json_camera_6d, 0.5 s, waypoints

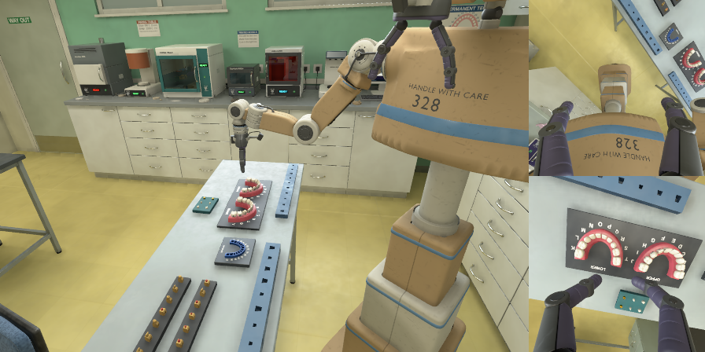R -87 -40 1220, 3 89 45, 2 45 -89, 43, tips 0 -30 146, 0 30 146. L 277 -191 570, 3 89 46, -67 -33 67, 126, tips 0 75 146, 0 -74 147. Base. Camera 679, -3 -89 -46
{"right": {"position": [-0.087, -0.040, 1.220], "rotation": [0.999, -0.035, 0.000, 0.016, 0.453, -0.891], "gripper": 0.043, "thumb": [0.000, -0.030, 0.146], "index": [0.000, 0.030, 0.146]}, "left": {"position": [0.277, -0.191, 0.570], "rotation": [-0.746, 0.331, -0.578, -0.665, -0.327, 0.671], "gripper": 0.126, "thumb": [0.000, 0.075, 0.146], "index": [0.000, -0.074, 0.147]}, "base": [0.000, 0.000, 0.000]}

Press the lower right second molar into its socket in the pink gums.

{"done": true}
